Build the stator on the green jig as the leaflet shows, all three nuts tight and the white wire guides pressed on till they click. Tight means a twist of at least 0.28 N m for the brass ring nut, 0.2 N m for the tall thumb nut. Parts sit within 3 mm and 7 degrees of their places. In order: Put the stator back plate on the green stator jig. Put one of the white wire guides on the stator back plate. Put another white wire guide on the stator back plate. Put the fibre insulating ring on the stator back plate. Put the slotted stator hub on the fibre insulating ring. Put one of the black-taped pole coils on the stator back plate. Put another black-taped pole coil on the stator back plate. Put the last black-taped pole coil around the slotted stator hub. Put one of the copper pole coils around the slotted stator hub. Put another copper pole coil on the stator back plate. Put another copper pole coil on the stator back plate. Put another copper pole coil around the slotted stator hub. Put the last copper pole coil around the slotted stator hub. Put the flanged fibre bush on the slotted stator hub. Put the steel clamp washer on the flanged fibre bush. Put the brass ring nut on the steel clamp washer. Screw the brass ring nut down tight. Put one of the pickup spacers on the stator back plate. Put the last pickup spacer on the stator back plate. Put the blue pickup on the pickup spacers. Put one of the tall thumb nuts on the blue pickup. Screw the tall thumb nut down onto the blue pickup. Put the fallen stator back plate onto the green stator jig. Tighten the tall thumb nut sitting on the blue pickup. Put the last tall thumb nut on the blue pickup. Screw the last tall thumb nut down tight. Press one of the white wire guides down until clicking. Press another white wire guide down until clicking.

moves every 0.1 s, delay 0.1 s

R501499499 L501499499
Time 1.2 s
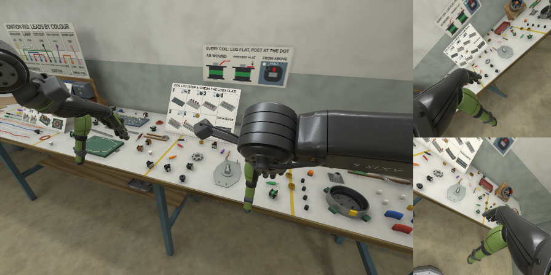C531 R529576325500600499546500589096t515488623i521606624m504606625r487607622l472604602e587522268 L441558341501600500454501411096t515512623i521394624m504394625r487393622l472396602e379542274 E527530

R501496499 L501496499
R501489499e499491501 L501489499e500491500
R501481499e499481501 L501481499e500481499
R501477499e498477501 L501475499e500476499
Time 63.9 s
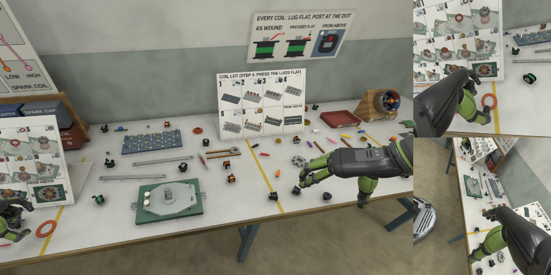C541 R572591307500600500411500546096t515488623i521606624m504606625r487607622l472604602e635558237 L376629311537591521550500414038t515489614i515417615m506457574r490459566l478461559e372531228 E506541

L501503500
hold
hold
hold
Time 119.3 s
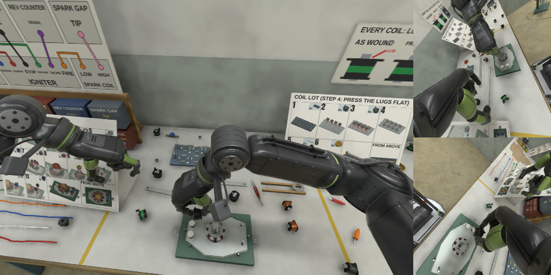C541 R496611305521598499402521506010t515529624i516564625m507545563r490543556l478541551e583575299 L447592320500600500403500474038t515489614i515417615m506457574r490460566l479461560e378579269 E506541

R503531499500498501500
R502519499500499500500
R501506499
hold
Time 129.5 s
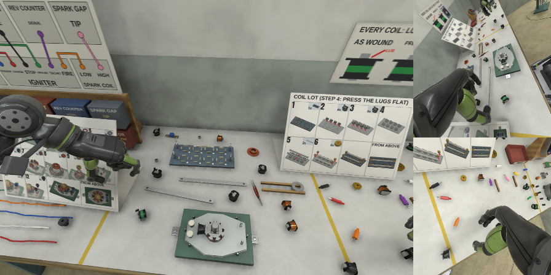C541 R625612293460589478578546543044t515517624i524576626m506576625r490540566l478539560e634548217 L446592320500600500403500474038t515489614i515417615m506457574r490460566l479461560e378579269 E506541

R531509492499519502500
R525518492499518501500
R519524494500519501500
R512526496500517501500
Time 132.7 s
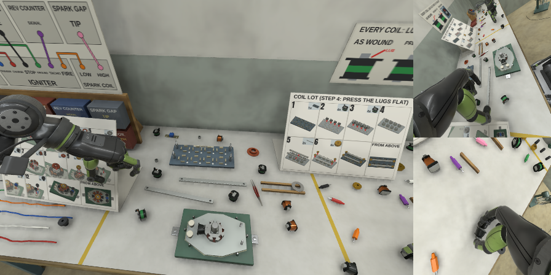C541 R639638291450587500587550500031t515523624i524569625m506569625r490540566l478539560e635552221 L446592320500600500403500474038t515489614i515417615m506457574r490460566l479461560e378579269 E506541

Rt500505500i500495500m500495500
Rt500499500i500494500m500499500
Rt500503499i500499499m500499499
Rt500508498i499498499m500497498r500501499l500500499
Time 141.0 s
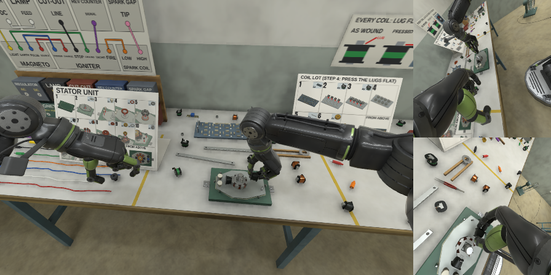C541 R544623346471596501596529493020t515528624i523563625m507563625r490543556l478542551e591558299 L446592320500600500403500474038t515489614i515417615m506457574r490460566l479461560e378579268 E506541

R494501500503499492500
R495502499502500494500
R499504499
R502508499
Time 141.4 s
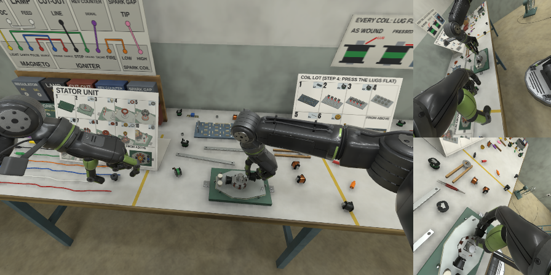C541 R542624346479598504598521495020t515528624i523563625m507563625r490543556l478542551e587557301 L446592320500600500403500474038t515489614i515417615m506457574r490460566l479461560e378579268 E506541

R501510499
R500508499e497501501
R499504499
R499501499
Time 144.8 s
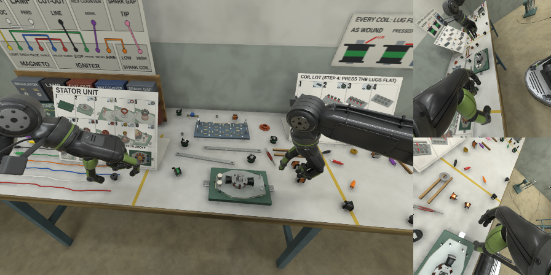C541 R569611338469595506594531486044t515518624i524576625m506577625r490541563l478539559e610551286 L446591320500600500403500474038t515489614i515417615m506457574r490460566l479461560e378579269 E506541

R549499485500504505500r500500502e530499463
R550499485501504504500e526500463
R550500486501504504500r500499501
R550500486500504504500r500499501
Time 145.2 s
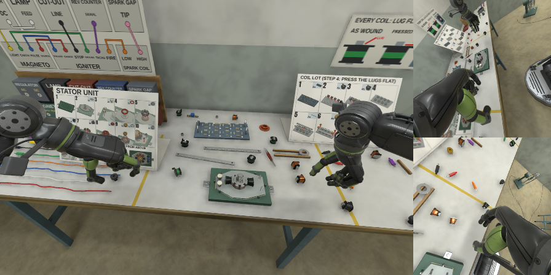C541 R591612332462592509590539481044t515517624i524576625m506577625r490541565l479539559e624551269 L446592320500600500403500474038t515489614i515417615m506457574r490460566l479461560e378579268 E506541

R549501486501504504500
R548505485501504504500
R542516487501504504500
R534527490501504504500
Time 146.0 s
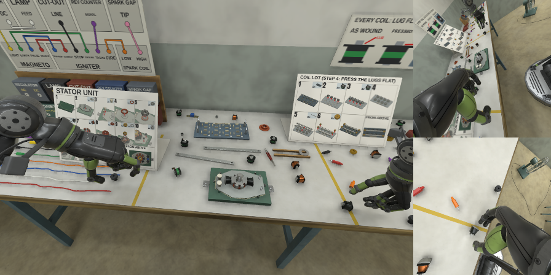C541 R620627324453587515582550473044t515517624i524576625m506577625r490540566l479539559e632556249 L446592320500600500403500474038t515489614i515417615m506457574r490460566l479461560e377579269 E506541

R499499499500500500500
hold
R499499499
R499500499
R498508501
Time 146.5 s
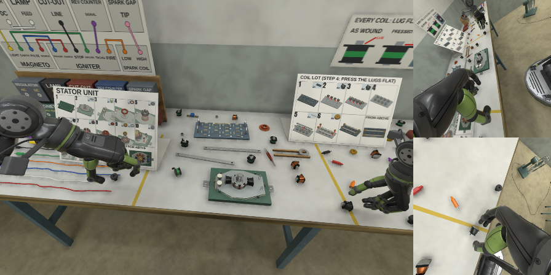C541 R620627324453587516582550473044t515517624i524576625m506577625r490540566l479539559e632557249 L446592320500600500403500474038t515489614i515417615m506457574r490460566l479461560e378579269 E506541

R496516503e498500507
R497519502
R499517501
R500513499
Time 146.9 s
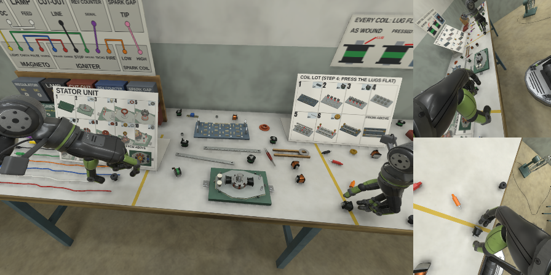C541 R619633325453587516582550473044t515517624i524576625m506577625r490540566l479539559e631557252 L446592320500600500403500474038t515489614i515417615m506457574r490460566l479461560e378579269 E506541

R500508498
hold
R499500499
Rt500505500i500495500m500496500
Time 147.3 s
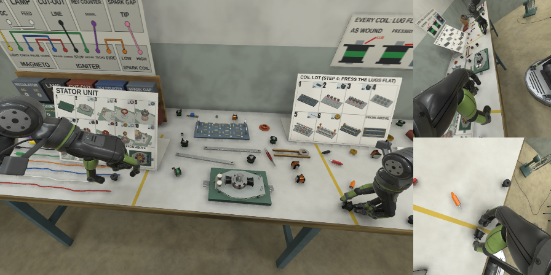C541 R619638325453587516582550473044t515517624i524576625m506577625r490540566l479539559e631559252 L446592320500600500403500474038t515489614i515417615m506457574r490460566l479461560e378579269 E506541

hold
Ri500495500m500496500
Rt500503500i500495500m500496500
Rt500503500i500495500m500496500
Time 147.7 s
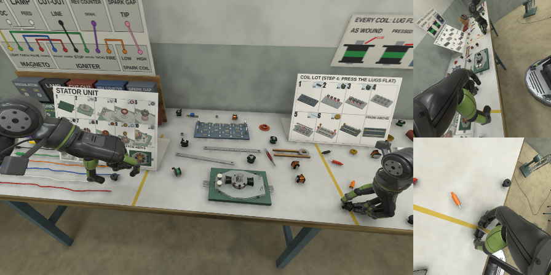C541 R619638325453587516582550473034t515522624i524570625m506572625r490540566l479539559e631559252 L446592320500600500403500474038t515489614i515417615m506457574r490460566l479461560e378579269 E506541

Rt500503500i500495500m500496500
Rt500504500i500495500m500496500
Rt500504500i500495500m500496500
Rt500499500i500501500m500496500
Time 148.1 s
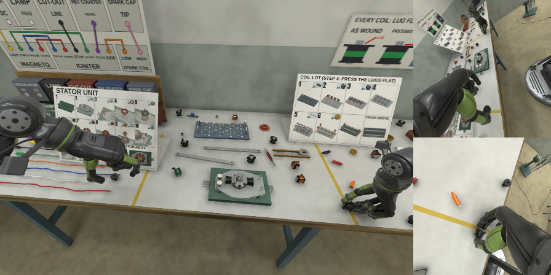C541 R619638325453587516582550473026t515524624i524565626m506567625r490540566l479539559e631559252 L446592320500600500403500474038t515489614i515417615m506457574r490460566l479461560e378579269 E506541

Ri500501500m500495500
Rt500505499i500496499m500499499
Rt501511498i499494499m500499499r500501498l500500498
Rt501515497i499493498m500497498r500500497l501500497
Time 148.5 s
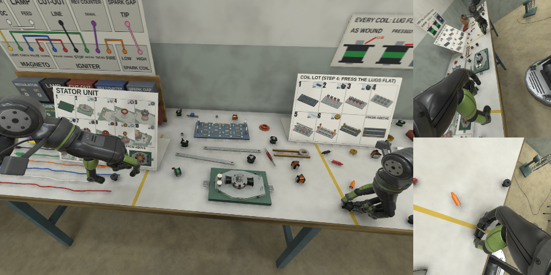C541 R619638325453587516582550473024t515525624i524563625m506565625r490540566l479539559e631559252 L446592320500600500403500474038t515489614i515417615m506457574r490460566l479461560e378579269 E506541

Rt501511498
Ri499494498m500495498r500500497l501501497
Rr500500497
R499499499i499493499r500500497l500500498
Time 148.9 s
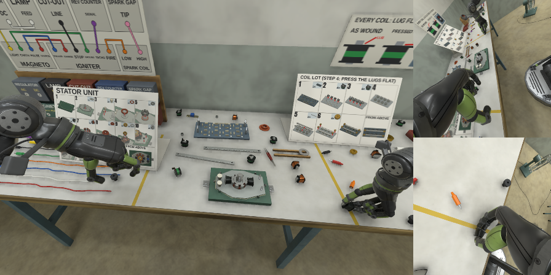C541 R619638325453587516582550473020t515528624i524563625m507564624r491540562l479540556e631559252 L446592320500600500403500474038t515489614i515417615m506457574r490460566l479461560e378579269 E506541

Rr500500497l500500498
hold
Rt501511497i499494498m499496499r499501497l500501498
hold
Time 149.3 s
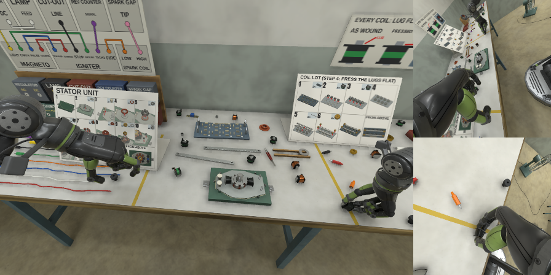C541 R618638325453587516582550473020t515527624i524562626m507564624r491540559l479540553e631559252 L446592320500600500403500474038t515489614i515417615m506457574r490460566l479461560e378579269 E506541

R499497500
R499494499m500496499r500501499l500501499
R499486499
R500476499
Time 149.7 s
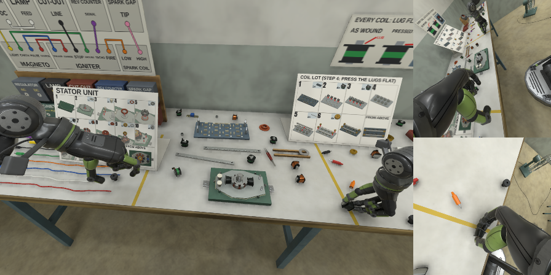C541 R618636325453587515582550473020t515528624i524562626m506564625r490541557l478541552e631558252 L446592320500600500403500474038t515489614i515417615m506457574r490460566l479461560e378579269 E506541

R499465500t501510498i499493498r500501499
R497455500500500499500
R491453502499500498500
R481457507499500498500
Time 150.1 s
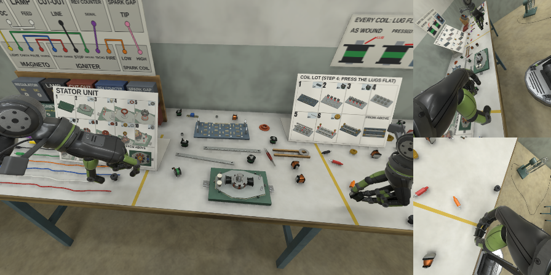C541 R618620326454587516583549472020t515528624i524562626m506564625r490542556l478542551e632555250 L446592320500600500403500474038t515489614i515417615m506457574r490460566l479461560e378579269 E506541

R470467513499500498500
R460480517499500497500e488491530
R454491519499501497500e484494537
R453497520499501497500e480496539
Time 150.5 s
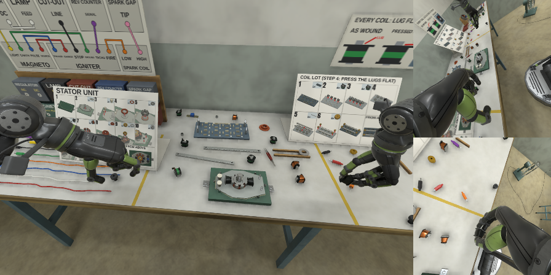C541 R604608332458590514585544471020t515528624i524562626m506564625r490542556l478542551e629551258 L446592320500600500403500474038t515489614i515417615m506457574r490460566l479461560e378579269 E506541

R454499519499500498500
R454498519499500498500
R453498519499500498500
R453499519499500497500
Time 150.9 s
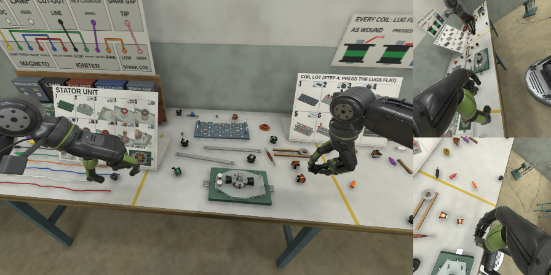C541 R583607341462592513587540470020t515528624i524562626m506564625r490542556l478542551e620550275 L446591320500600500403500474038t515489614i515417615m506457574r490460566l479461560e378579269 E506541

R454499519499500497500
R454499519499501497500e462498533
R454499519499501498500e458498532
R454499519499500498500e456498528
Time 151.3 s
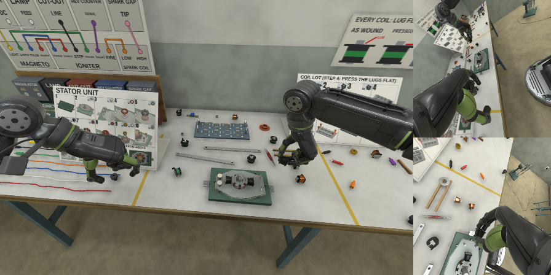C541 R563608350467594511588535469020t515528624i524562626m506564625r490542556l478542551e605550291 L446592320500600500403500474038t515489614i515417615m506457574r490460566l479461560e378579268 E506541

R459500516500500497500
R467498513500500498500
R479498509500500499500
R492499503
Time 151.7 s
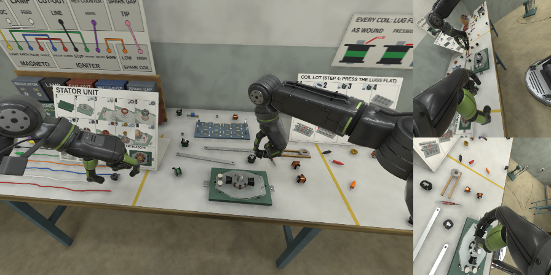C541 R547608357470595510589532468020t515528624i524562626m506564625r490542556l478542551e587549301 L446592320500600500403500474038t515489614i515417615m506457574r490460566l479461560e378579268 E506541

hold
hold
hold
hold
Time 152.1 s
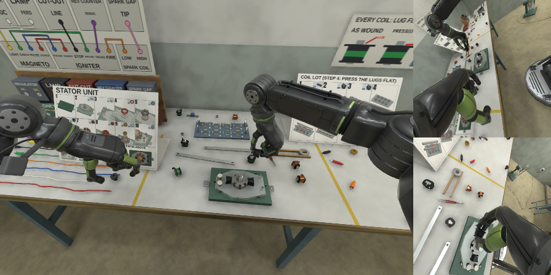C541 R545608358470595510589531468020t515528624i524562626m506564625r490542556l478542551e584550302 L446592320500600500403500474038t515489614i515417615m506457574r490460566l479461560e378579268 E506541

hold
hold
hold
R502498499 B500502498
B499509491
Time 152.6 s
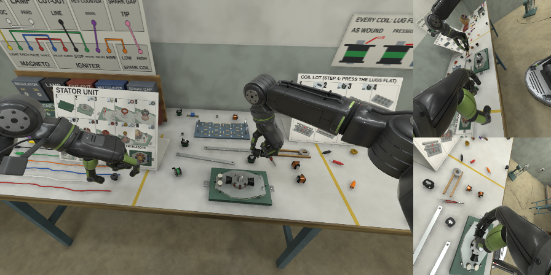C541 R545608358470595510589531468020t515528624i524562626m506564625r490542556l478542551e584550302 L446592320500600500403500474038t515489614i515417615m506457574r490460566l479461560e378579268 E506541

B499519481
B499528472
B499537464
B498544457
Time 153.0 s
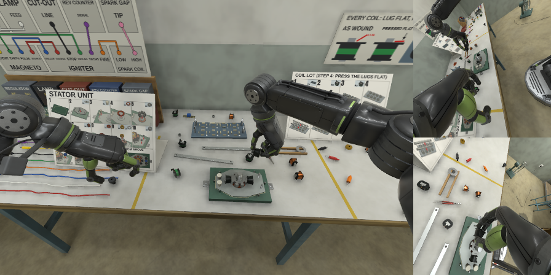C541 R545608358470595511589532468020t515528624i524562626m506564625r490542556l478542551e583549302 L446591320500600500403500474038t515489614i515417615m506457574r490460566l479461560e376579268 E506541

B498550451
B499554446
B499557443
Rt500509498r500501500 B499557443
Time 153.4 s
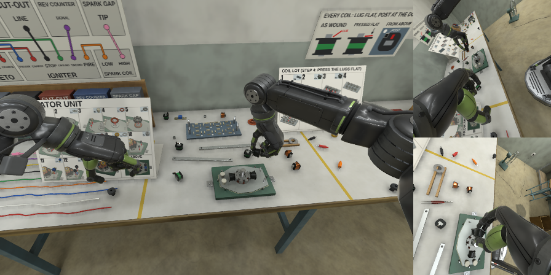C541 R545608358470595511589532468020t515528624i524562626m506564625r490542556l478542551e584550302 L446591320500600500403500474038t515489614i515417615m506457574r490460566l479461560e378579269 E506541

B499557443
B499554446
B499549451
B499543457
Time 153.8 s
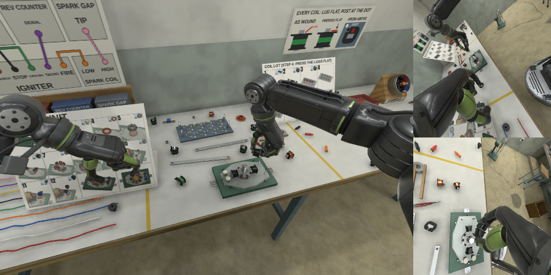C541 R546608358471595511590531468020t514528624i524562626m506564625r490543556l478542551e585550302 L447592320500600500403500474038t515489614i515417615m506457574r490460566l479461560e379579269 E506541

B499536463
B499527472
B499518481
B499509492
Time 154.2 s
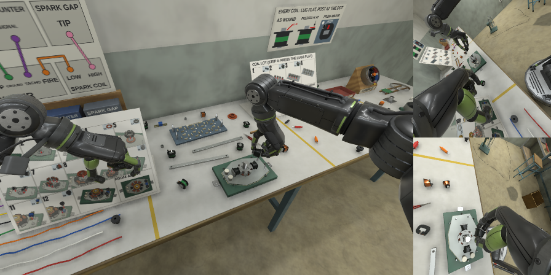C541 R546608358470595510590531468020t514528624i524562626m506564625r490543556l478542551e586550302 L447592320500600500403500474038t515489614i515417615m506457574r490460566l479461560e379579269 E506541

hold
hold
hold
hold
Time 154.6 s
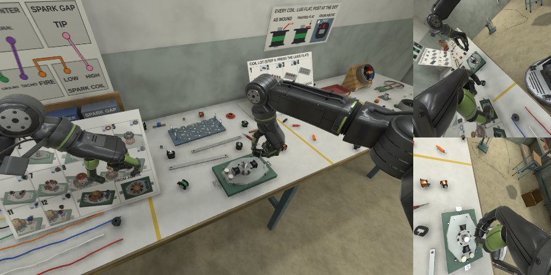C541 R546608358470595511589532468020t514528624i524562626m506564625r490543556l478542551e585550302 L447591320500600500403500474038t515489614i515417615m506457574r490460566l479461560e378579269 E506541

hold
hold
hold
hold
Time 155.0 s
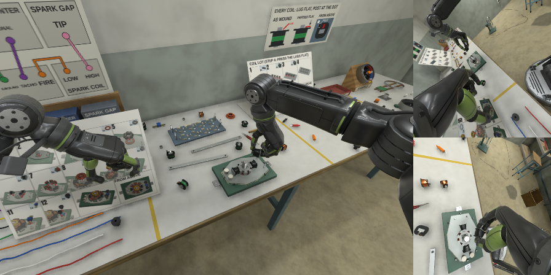C541 R546608358470595510590531468020t514528624i524562626m506564625r490543556l478542551e584549302 L446592320500600500403500474038t515489614i515417615m506457574r490460566l479461560e378579268 E506541

R504514498501502496500t502510498m500495498
R506529497502503492500
R506535497
R507532498501501499500
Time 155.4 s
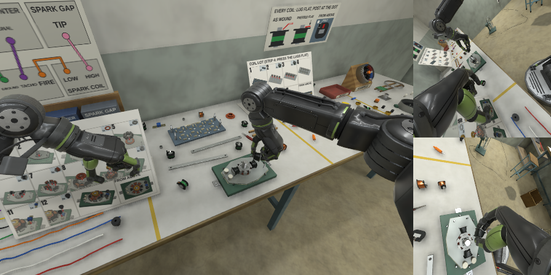C541 R547614358477596512591526467020t515528624i524562626m506564625r490543556l478542551e583553302 L446592320500600500403500474038t515489614i515417615m506457574r490460566l479461560e378579268 E506541

R506520498
hold
hold
hold
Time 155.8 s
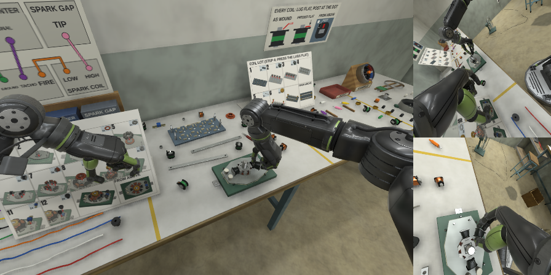C541 R549624357478597513590526466020t515528624i524562626m506563625r490543556l478542551e584557302 L446592320500600500403500474038t515489614i515417615m506457574r490460566l479461560e378579268 E506541

R499499500498500500500
R499499501496500500500
R499501500
R500504499
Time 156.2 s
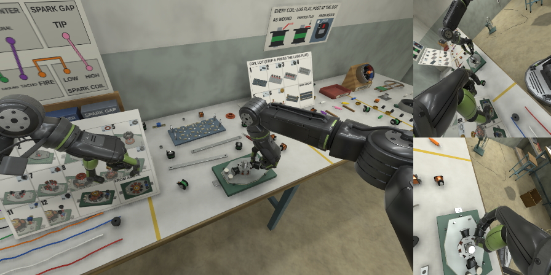C541 R548623358478597510590525465020t515528624i524562626m506563625r490543556l478542551e582558303 L446592320500600500403500474038t515489614i515417615m506457574r490460566l479461560e378579268 E506541

R501508499
R501510499
R500507499
R499503500
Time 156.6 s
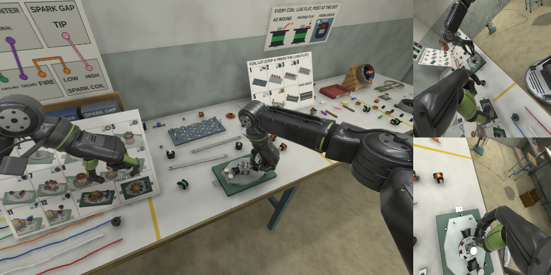C541 R548627358478597510590524465020t515528624i524562626m506563625r490543556l478542551e581560303 L446592320500600500403500474038t515489614i515417615m506457574r490460566l479461560e378579268 E506541

R499501500
R500501499
R501503499
R501504499
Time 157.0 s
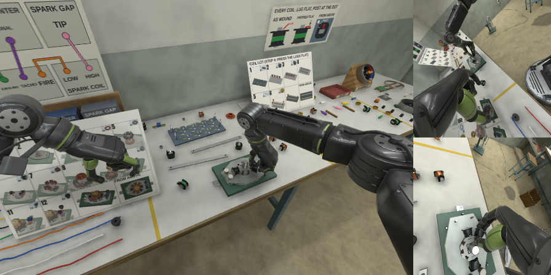C541 R548628358478597510591524465020t515528624i524562626m506563625r490543556l478542551e580561303 L446592320500600500403500474038t515489614i515417615m506457574r490460566l479461560e378579268 E506541

R501503499
hold
hold
hold
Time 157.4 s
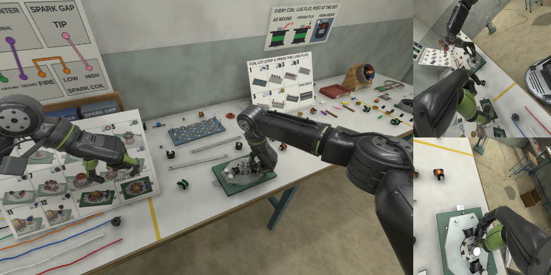C541 R548630358478597510590524465020t515528624i524562626m506563625r490543556l478542551e580561303 L446592320500600500403500474038t515489614i515417615m506457574r490460566l479461560e378579268 E506541

R501501498
R501503499e496499502
R501502499
Rt501507498i499495498m500497499
R502499498t500502500i500498500m500499500
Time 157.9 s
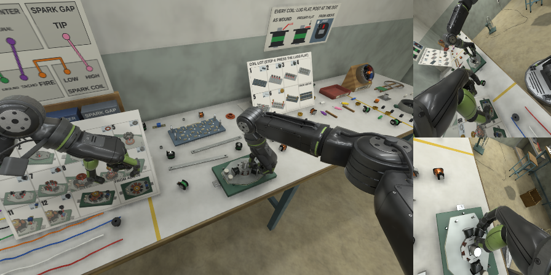C541 R548632358478597510590524465020t515528624i524562626m506563625r490543556l478542551e580562303 L446592320500600500403500474038t515489614i515417615m506457574r490460566l479461560e378579268 E506541

Rt500499500i500501500m500501500
R502498498t500497500i500503500m500503500
R502499498i500504500m500504500
R502499499t500498500m500502500
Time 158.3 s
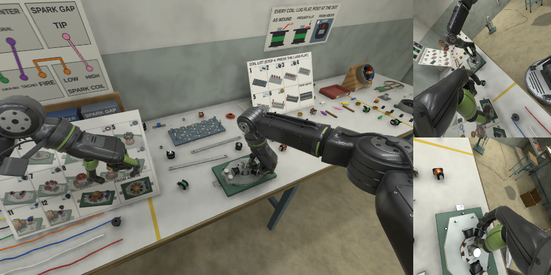C541 R548632358478597510590524465023t515526625i524563626m506565625r490543556l478542551e580561303 L446592320500600500403500474038t515489614i515417615m506457574r490460566l479461560e378579268 E506541

Ri500501500
hold
hold
hold
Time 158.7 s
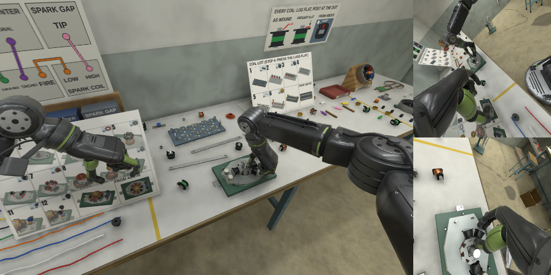C541 R548632358478597510590524465028t515524625i524566626m506567625r490543556l478542551e580561303 L446592320500600500403500474038t515489614i515417615m506457574r490460566l479461560e378579268 E506541

R501494499
R501486498
R502471498t500501500i500502500r500500501l500500501
R501459499t500496500i500508500m500506500r500497503
